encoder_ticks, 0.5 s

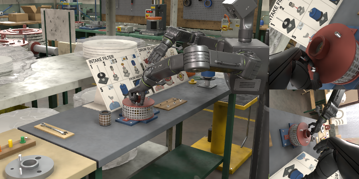R joints 95 59 -79 124 82 -57 -21, 491 -125 232, 53 -8 -84, 16 99 0, 72, tips 13 -3 104, 18 82 105, 4 81 105, -11 82 102, -23 82 89. L joints 109 44 -123 108 66 -38 34, 557 143 82, 12 14 -98, -75 66 0, 9, tips 15 -25 91, 14 -56 91, 6 -38 53, -9 -35 47, -18 -35 43. Torso joints 644. Base. Camera 388 1690 614, 11 -95 -28, -99 -12 1
3128,2717,1155,3464,2981,1398,1804,72,13,-3,104,18,82,105,4,81,105,-11,82,102,-23,82,89,3292,2547,644,3272,2800,1620,2432,9,15,-25,91,14,-56,91,6,-38,53,-9,-35,47,-18,-35,43,644,0,0,2048

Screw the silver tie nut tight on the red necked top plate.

3129,2716,1155,3463,2983,1397,1803,72,13,-4,104,18,82,104,4,82,105,-10,81,102,-23,82,89,3257,2426,697,3265,2699,1237,3019,6,14,-28,89,15,-53,91,6,-37,62,-9,-34,55,-17,-33,49,643,0,0,2048
